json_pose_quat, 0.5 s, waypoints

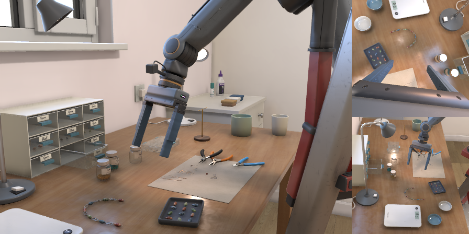R 273 471 120, -14 36 -92, 93 38 1, 118. Camera -619 681 385, 94 -30 -20, -30 -95 0
{"arm": {"position": [0.273, 0.471, 0.120], "rotation": [0.160, -0.546, -0.815, -0.112], "gripper": 0.118}}

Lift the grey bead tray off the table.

{"arm": {"position": [0.159, 0.418, 0.090], "rotation": [0.237, -0.287, -0.925, -0.076]}}
